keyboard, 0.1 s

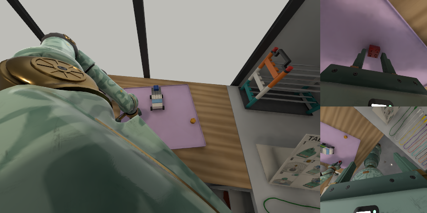R 346 164 71, 0 100 0, 68 0 -73, 110. L -145 649 317, 0 100 1, -50 -1 86, 43. Base. Head 47 56. Camera 685, 0 83 56, 100 0 0

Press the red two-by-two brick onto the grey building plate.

L> f3
